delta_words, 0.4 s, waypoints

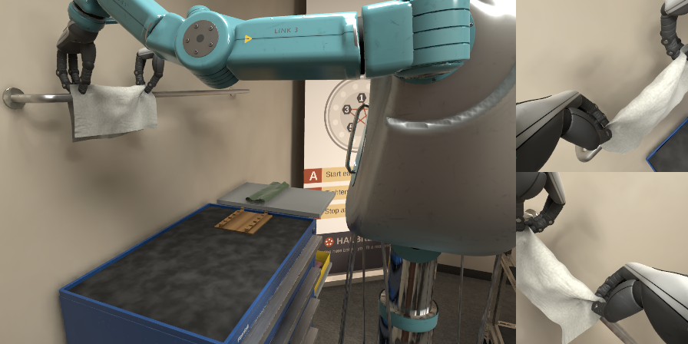R -298 0 924, -33 94 12, -88 -35 32, 1, tips 16 40 123, 21 55 125, 4 57 125. L -381 -1 746, -6 100 3, 88 7 -47, 1, tips 16 -41 123, 21 -57 125, 4 -58 125. Base. Camera 1439, 0 24 97, 100 1 0

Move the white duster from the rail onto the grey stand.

R right 2 up 1 near 1 tipaway 0 close 1t500506498i499495498m501495498 L up 2 tipaway 0 close 1t500496498i499506498m500503499 B500500500
